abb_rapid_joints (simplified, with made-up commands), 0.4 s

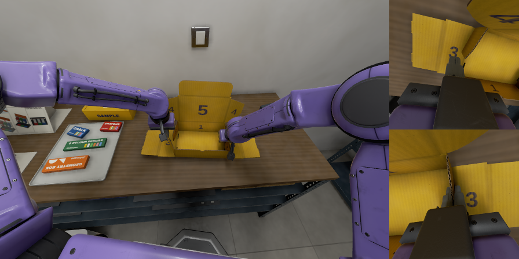R joints 135 -4 20 105 -77 -16 86, 560 -85 20, 47 9 -88, 17 -98 -1, 6. L joints 139 28 32 110 -47 -59 79, 506 182 88, 18 3 -98, 16 -99 0, 0. Torso joints 717. Base. Head 7 49. Camera 122 11 580, 65 8 -76, 12 -99 0
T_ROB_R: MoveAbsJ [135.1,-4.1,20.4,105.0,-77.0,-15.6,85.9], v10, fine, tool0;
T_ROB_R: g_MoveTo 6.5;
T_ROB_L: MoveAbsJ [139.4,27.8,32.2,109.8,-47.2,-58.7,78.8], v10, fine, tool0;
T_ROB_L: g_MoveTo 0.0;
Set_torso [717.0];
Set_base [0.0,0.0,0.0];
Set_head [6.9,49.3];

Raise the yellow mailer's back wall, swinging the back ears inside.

T_ROB_R: MoveAbsJ [133.4,-7.7,17.9,103.1,-80.8,-12.9,90.3], v40, fine, tool0;
T_ROB_R: g_MoveTo 0.5;
T_ROB_L: MoveAbsJ [135.0,30.3,32.8,103.9,-43.2,-62.8,70.1], v60, fine, tool0;
T_ROB_L: g_MoveTo 5.0;
Set_torso [715.8];
Set_base [-0.1,0.0,0.0];
